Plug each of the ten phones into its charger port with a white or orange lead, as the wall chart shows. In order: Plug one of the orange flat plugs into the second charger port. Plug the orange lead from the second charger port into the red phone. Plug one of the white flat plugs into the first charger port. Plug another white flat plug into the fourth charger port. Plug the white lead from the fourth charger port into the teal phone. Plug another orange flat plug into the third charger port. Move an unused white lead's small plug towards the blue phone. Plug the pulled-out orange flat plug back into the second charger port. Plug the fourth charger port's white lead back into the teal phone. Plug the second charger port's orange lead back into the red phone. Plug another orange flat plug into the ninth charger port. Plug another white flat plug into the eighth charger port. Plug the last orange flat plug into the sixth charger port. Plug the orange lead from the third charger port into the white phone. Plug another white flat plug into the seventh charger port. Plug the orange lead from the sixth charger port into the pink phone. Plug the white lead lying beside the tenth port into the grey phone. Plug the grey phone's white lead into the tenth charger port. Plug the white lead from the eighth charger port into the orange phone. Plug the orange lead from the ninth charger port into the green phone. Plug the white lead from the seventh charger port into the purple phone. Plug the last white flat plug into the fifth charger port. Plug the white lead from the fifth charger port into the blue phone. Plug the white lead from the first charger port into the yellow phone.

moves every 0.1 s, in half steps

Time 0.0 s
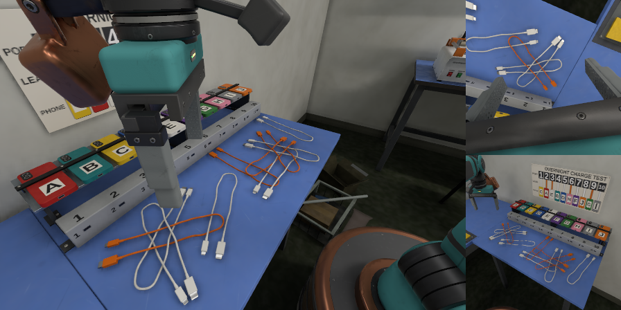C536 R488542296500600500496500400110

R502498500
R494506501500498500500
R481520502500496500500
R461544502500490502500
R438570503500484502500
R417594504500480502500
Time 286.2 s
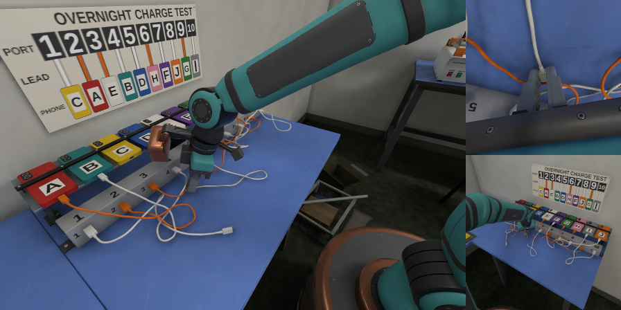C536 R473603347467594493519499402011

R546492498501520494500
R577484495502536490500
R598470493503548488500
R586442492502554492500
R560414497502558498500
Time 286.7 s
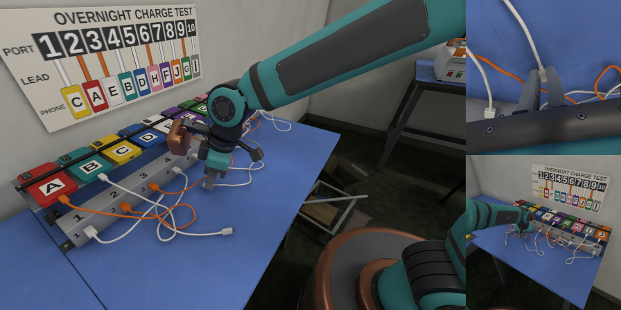C536 R487598346471596501494500400011

R508398508503558505500
R465398519502556509500
R426408531504554509500
R405422538504552509500
R392440544505548507500
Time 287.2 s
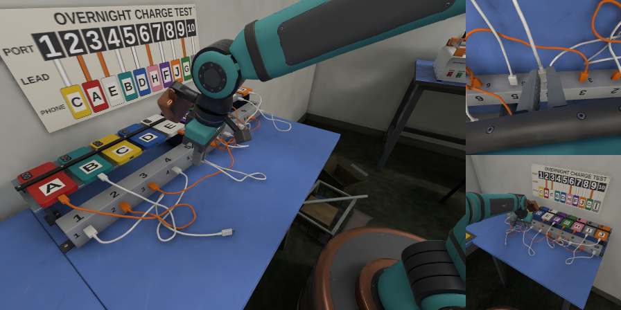C536 R478581350470594514459500409011

R389460549503542507500
R395482548503532505500
R406498547502522502500
R426504539502514502500
R446504531
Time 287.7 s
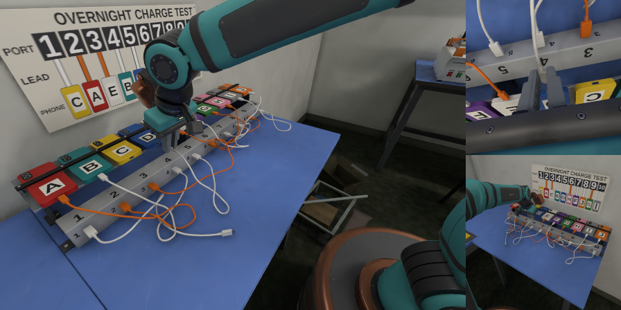C536 R459578359471594520443500418011

R469502520
hold
hold
R500498500
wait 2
R500498500500500498500
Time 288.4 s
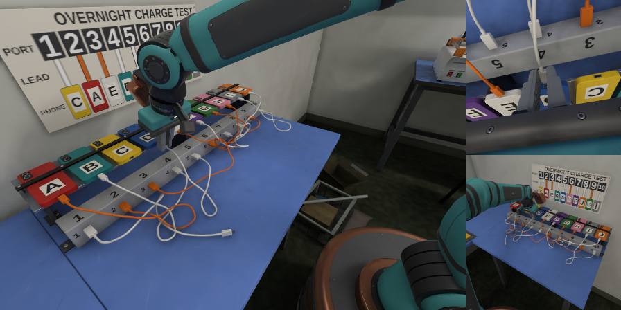C536 R456579361471593521442500419011

R497498503498500498500
R494498507497500495500
R492498508
R490496508
R488496508
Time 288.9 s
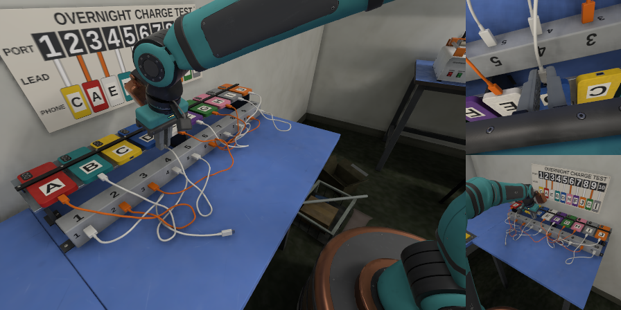C536 R455579362473594520442500419011

R488496508
R486498507
R486498509
hold
hold
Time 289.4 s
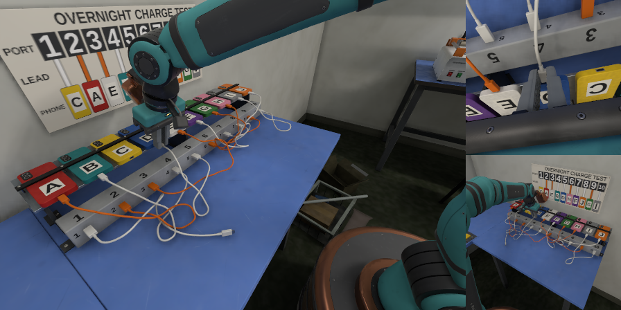C536 R453579363474595519442500419011

R495498503
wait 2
R498498502503500503510
hold
R502498498
R507492495
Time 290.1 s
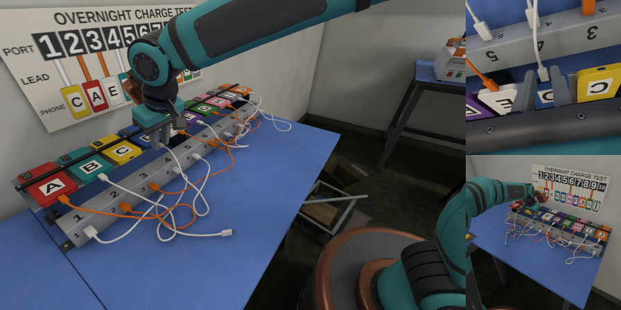C536 R453579364473594520442501419021

R508476493500502502500
R508462492500506500500
R521458478497528497500
R540466460495554495500
R558484441491582494500
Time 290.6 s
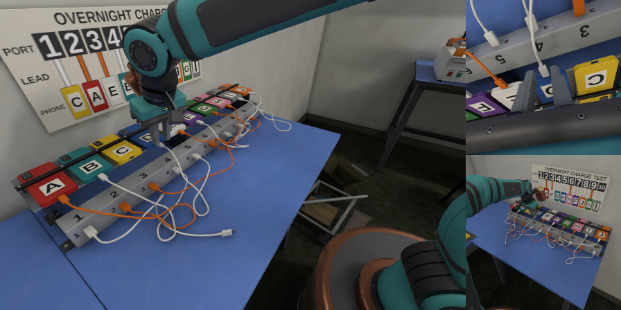C536 R456573360478595522430500429021

R572502426489600493500
R577518419489610493500
R580528415487614493500
R581534413487616495500
R579536411484616497500
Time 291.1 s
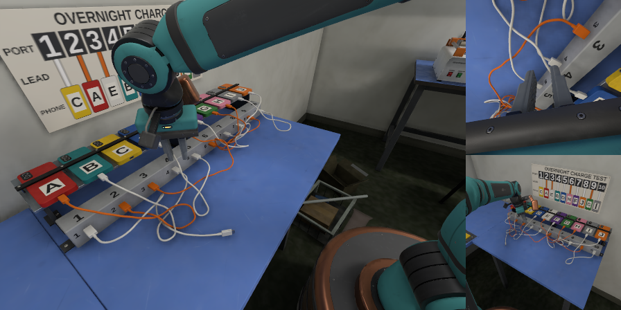C536 R470577345497597523400499492021

R577538411484616500500
R575540410483616502500
R575540410485618505500
R573538410487618505500
R574538408486616507500
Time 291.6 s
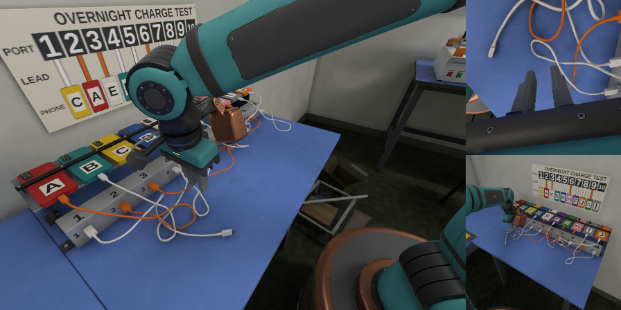C536 R484585328507599511422499563021

R571538411488614510500
R563536418490604510500
R555534428492592510500
R540534448494568507500
R528534465497546505500
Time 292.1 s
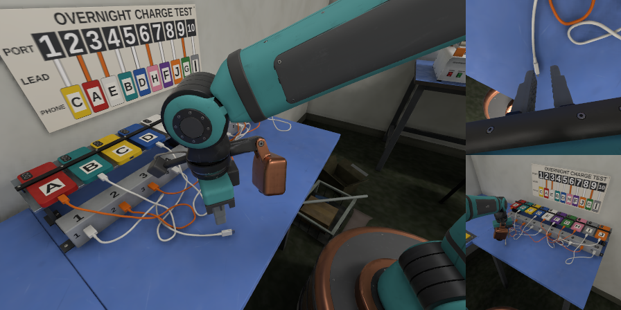C536 R495592315505600502473499596021

R516526481
R508514492
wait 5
R502498500
R502498502
hold
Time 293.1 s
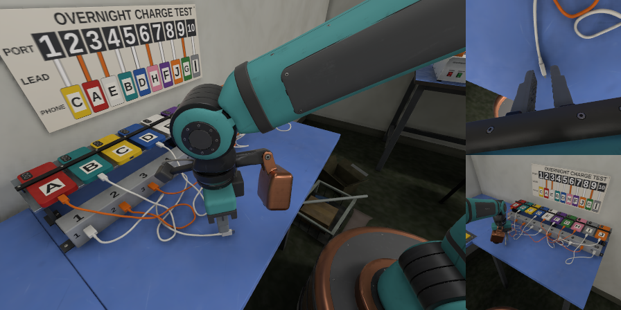C536 R496595313504600501480500598021

hold
hold
R509510486506502501500
R514520474510502500500
R517530471512502501500
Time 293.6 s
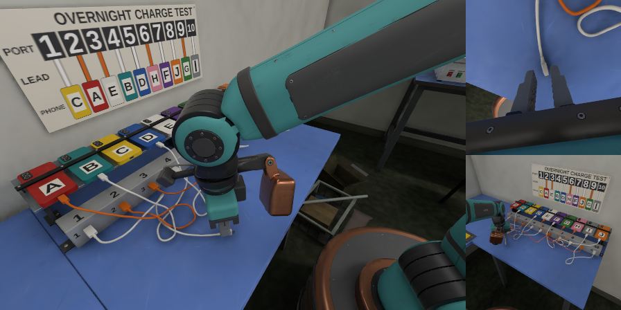C536 R497597311504600504481497598021

R512532476510502500500
R507526485
R504516493
R502506500
R500500508
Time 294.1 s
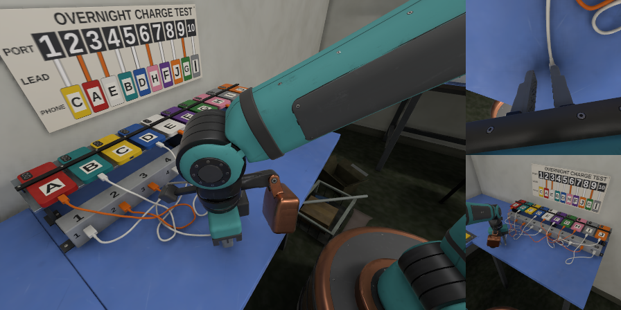C536 R498601309504600508482493598021

R499500512
R499500514
R499504512
R499504512
R500506510
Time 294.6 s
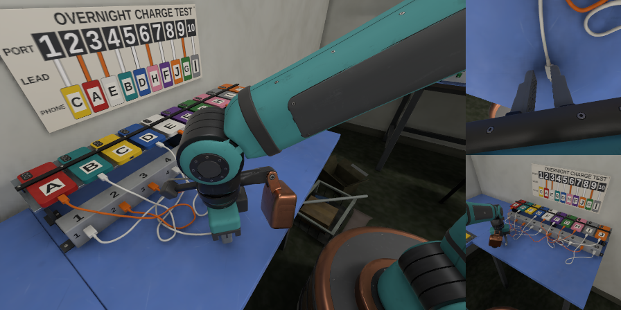C536 R498601312504600508482493598021

R500506510
hold
hold
R500498508
R499498514
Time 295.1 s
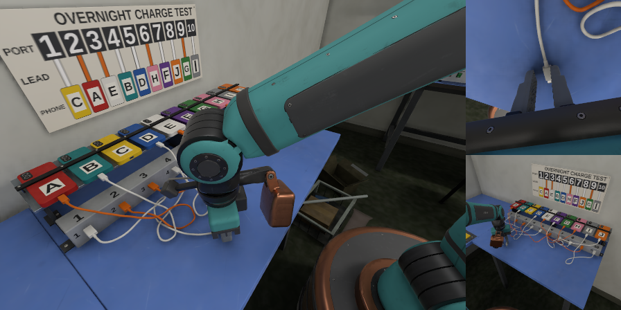C536 R497602313504600507482493598021

R499502514
R500508508
R502508502
hold
hold
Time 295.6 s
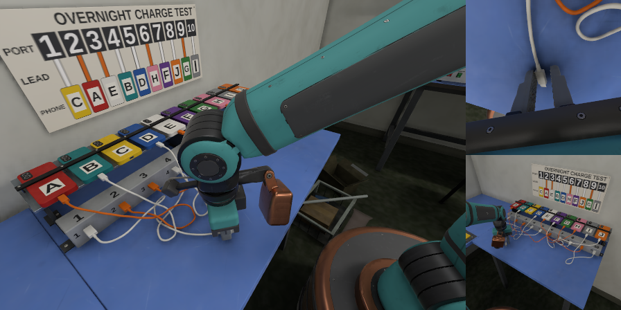C536 R497603314504600507482493598021

hold
R502498498500500500479
hold
hold
R502498500
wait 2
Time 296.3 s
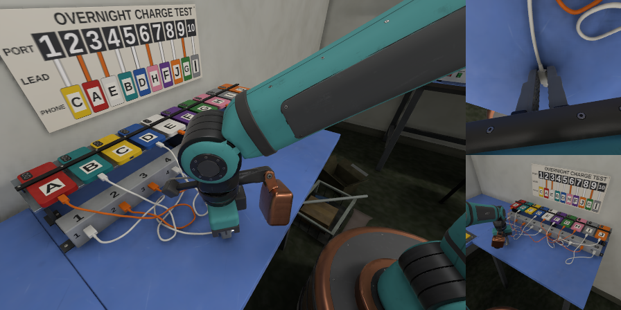C536 R497603314504600507482493598012

R513492499488502499500
R524486495476506497500
R541478493461510493500
R551472493449514491500
R555462492441512489500
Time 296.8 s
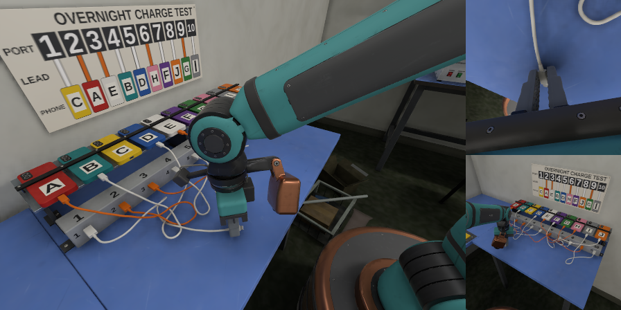C536 R503601313507599488487513598012

R550450495439504488500
R530428503449482489500
R508408512463458492500
R485394521479438493500
R469392528489426495500
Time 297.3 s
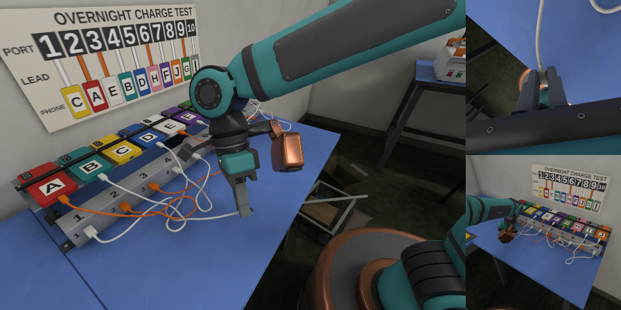C536 R506586315519591464472540587012

R458402532497422497500
R449418534498420498500
R443434534500422500500
R437446535500422500500
R433454536502424500500
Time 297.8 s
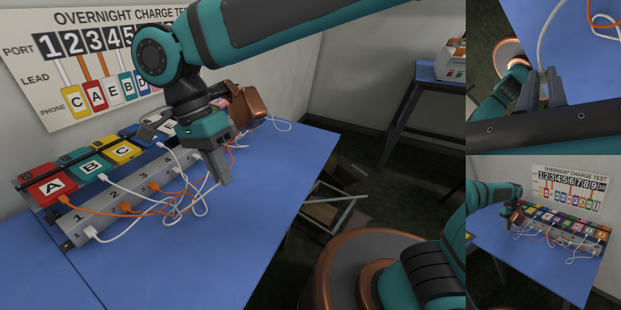C536 R496572322535591477433542562012

R431456536502424500500
R431458536502426500500
R433460534500428500500
R444466529500440500500
R456474521500454500500
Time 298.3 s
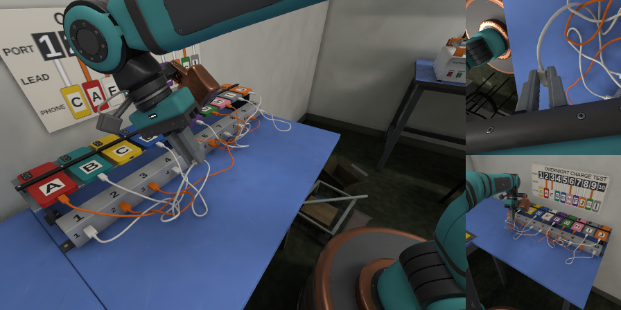C536 R484565328542591495413542525012

R474484515502472500500
hold
hold
R500496500500498500500
hold
hold
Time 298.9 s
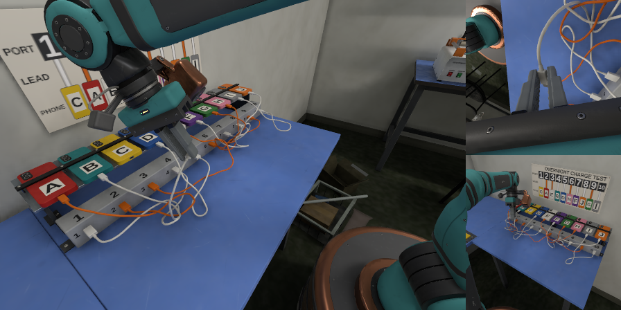C536 R481564329542591499411542517012

R489500504500486500500
R477504509500472500500
R461508518500456500500
R450510522500444500500
R443510524500436502500
